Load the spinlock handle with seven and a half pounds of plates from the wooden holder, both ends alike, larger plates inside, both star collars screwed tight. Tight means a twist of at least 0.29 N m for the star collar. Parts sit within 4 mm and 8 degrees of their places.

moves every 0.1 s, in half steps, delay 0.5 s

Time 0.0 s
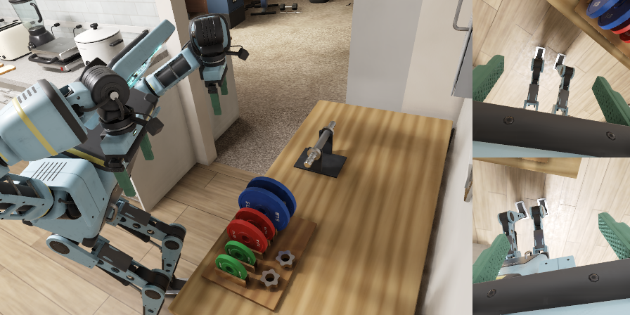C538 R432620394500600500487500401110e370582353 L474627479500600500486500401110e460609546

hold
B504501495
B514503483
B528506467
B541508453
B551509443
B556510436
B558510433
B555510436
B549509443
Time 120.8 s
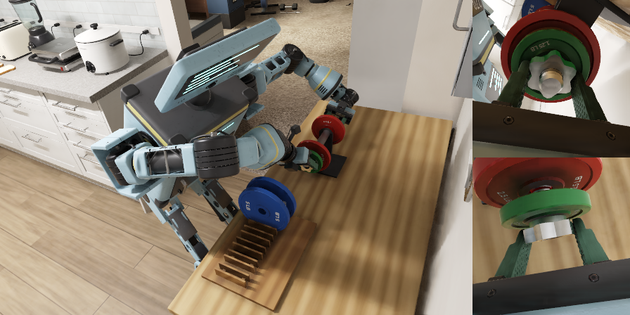C538 R539700480553578534581466452052e476619403 L571695531449500414585516449049e539652600

L506506498
hold
L500500500504500507500
L500500500523500541500
L500500500544500576500
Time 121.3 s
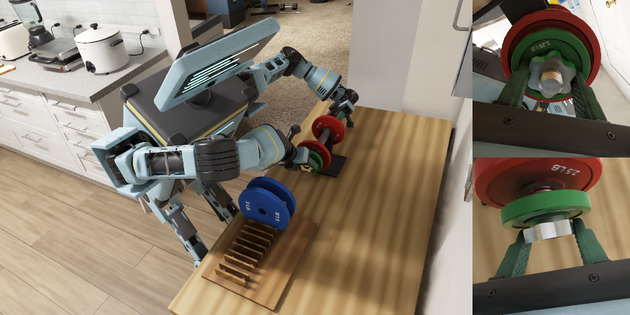C538 R539700480553578534581466452052e476621402 L570695531448499414560428464050e537654601

L500500500553498590500
L500500500554498594500
L500500500555500595500e507492496
L501500501555500595500
L501500501554498594500
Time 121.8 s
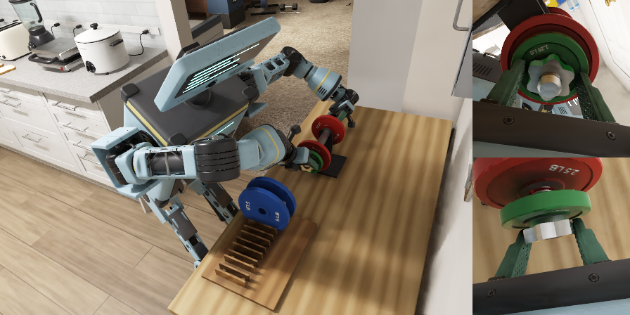C538 R540700480553578534581466452052e476621402 L571696530449500414565435461063e538653600

L500500500554498594500
L500500500555500593500e499498499
L500500500555500593500
L500500500554498594500
L500500500554498594500
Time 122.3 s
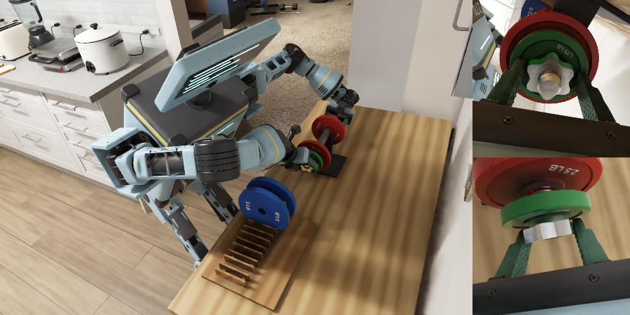C538 R540700480553578534581466452052e476621402 L571696531449500414581532451063e540650599

L500498500554498594500
L500500500554500594500
L500500500553500590500
L500500500546500579500e500498500
L500500500528498547500
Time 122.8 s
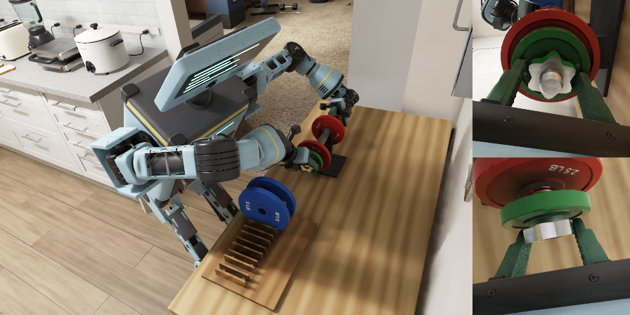C538 R540700480553578534581466452052e476621402 L571696531449500414518598490063e541649599

L500500500509500516500
hold
L501500499500500500460
L500500500500500500460
L500500500500500500460
